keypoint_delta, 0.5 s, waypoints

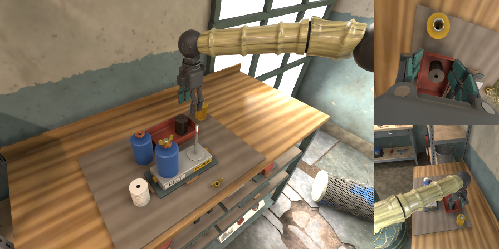R 19 467 667, 0 100 -1, 58 -1 -81, 69. Camera 593, 1 65 76, 100 -1 0

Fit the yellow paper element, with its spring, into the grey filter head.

R548496557497500504503500496
